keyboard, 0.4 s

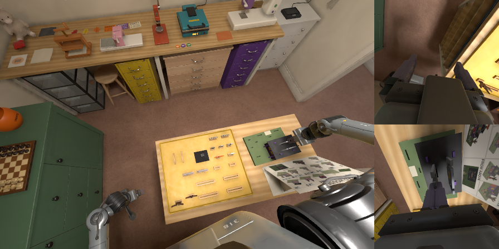R 656 848 221, 0 100 0, 27 0 -96, 5. L -307 893 -98, 0 100 0, 89 0 45, 93. Base. Head -23 69. Camera 1051, 0 93 36, 100 0 0

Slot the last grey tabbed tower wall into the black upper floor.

R> d7 f14 x5
